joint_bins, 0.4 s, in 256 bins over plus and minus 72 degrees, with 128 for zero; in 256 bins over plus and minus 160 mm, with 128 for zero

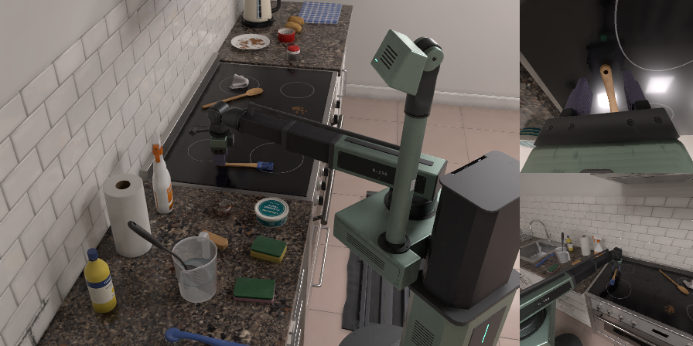R joints -24 148 148 0 -90 153, 688 285 33, 1 0 -100, 78 -63 0, 52. Torso joints 656. Base. Camera -799 1140 1206, 67 -46 -59, -57 -82 -1

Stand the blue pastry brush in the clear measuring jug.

128 128 128 128 128 128 140 119 128 128 128
